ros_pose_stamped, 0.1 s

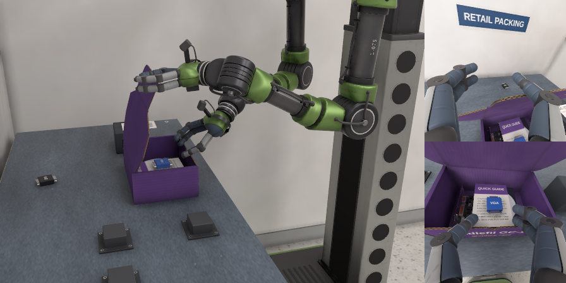R 498 -4 100, 82 -10 -56, 0 -98 18, 60, tips 0 -39 146, 12 38 147, -12 38 147. L 616 104 330, 96 -25 -11, -25 -97 1, 60, tips 0 39 146, 12 -38 146, -12 -38 147. Base. Camera 758 1224 594, -25 -90 -36, -96 27 0
right_pose: {position: {x: 0.4976, y: -0.0038, z: 0.1003}, orientation: {x: 0.883, y: 0.040, z: 0.461, w: 0.079}}
right_gripper: {position: 0.0596}
right_thumb: {thumb_x: 0.0000, thumb_y: -0.0390, thumb_z: 0.1459}
right_index: {index_x: 0.0115, index_y: 0.0378, index_z: 0.1471}
right_middle: {middle_x: -0.0115, middle_y: 0.0375, middle_z: 0.1466}
left_pose: {position: {x: 0.6156, y: 0.1039, z: 0.3297}, orientation: {x: 0.739, y: -0.090, z: 0.661, w: 0.089}}
left_gripper: {position: 0.0602}
left_thumb: {thumb_x: 0.0000, thumb_y: 0.0390, thumb_z: 0.1455}
left_index: {index_x: 0.0115, index_y: -0.0385, index_z: 0.1464}
left_middle: {middle_x: -0.0115, middle_y: -0.0380, middle_z: 0.1465}
base: {forward: 0.0000, left: 0.0000, turn_left: 0.000}

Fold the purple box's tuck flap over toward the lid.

right_pose: {position: {x: 0.4979, y: -0.0038, z: 0.0997}, orientation: {x: 0.883, y: 0.040, z: 0.460, w: 0.079}}
right_gripper: {position: 0.0605}
right_thumb: {thumb_x: 0.0000, thumb_y: -0.0395, thumb_z: 0.1461}
right_index: {index_x: 0.0115, index_y: 0.0382, index_z: 0.1471}
right_middle: {middle_x: -0.0115, middle_y: 0.0379, middle_z: 0.1466}
left_pose: {position: {x: 0.6059, y: 0.1059, z: 0.2966}, orientation: {x: 0.703, y: -0.087, z: 0.700, w: 0.085}}
left_gripper: {position: 0.0596}
left_thumb: {thumb_x: 0.0000, thumb_y: 0.0392, thumb_z: 0.1456}
left_index: {index_x: 0.0115, index_y: -0.0379, index_z: 0.1464}
left_middle: {middle_x: -0.0115, middle_y: -0.0371, middle_z: 0.1465}
base: {forward: -0.0001, left: 0.0000, turn_left: 0.000}
